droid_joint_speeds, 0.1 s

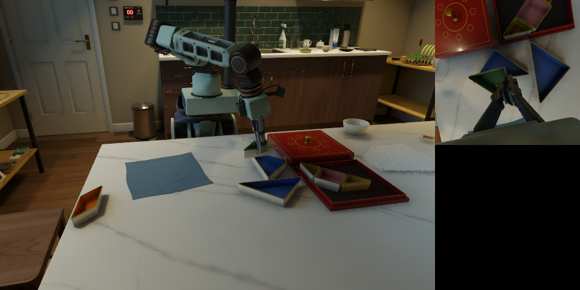R joints 41 69 79 88 127 -74 -54, 559 88 108, -9 26 -96, 99 7 -8, 2. Torso joints 277. Base. Camera 1358 -216 477, -90 18 -40, 20 98 0

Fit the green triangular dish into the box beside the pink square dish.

[-0.19, -0.04, -0.13, -0.17, 0.04, 0.17, 0.65, 1.00, 0.000, 0.000, 0.000, 0.00]
